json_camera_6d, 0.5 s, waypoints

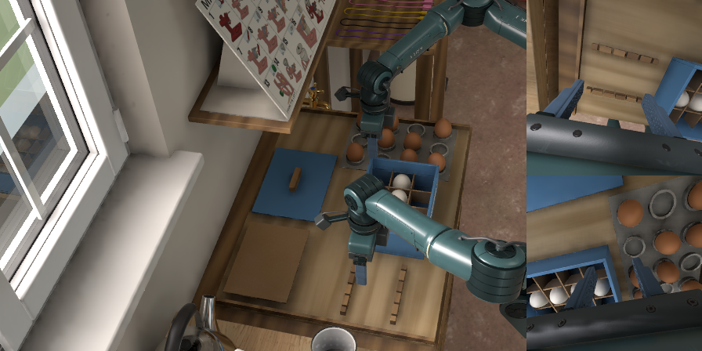R 271 -76 1846, 12 68 72, 28 -72 63, 53. L 214 178 1587, 11 69 72, 28 -71 64, 86. Base. Camera 1428, -11 -68 -72
{"right": {"position": [0.271, -0.076, 1.846], "rotation": [-0.952, -0.129, 0.279, 0.284, -0.719, 0.634], "gripper": 0.053}, "left": {"position": [0.214, 0.178, 1.587], "rotation": [-0.952, -0.131, 0.276, 0.283, -0.715, 0.639], "gripper": 0.086}, "base": [0.000, 0.000, 0.000]}

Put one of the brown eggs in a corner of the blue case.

{"right": {"position": [0.228, -0.101, 1.911], "rotation": [-0.952, -0.136, 0.273, 0.283, -0.725, 0.628], "gripper": 0.053}, "left": {"position": [0.214, 0.178, 1.587], "rotation": [-0.952, -0.130, 0.276, 0.283, -0.715, 0.640], "gripper": 0.086}, "base": [0.000, 0.000, 0.000]}
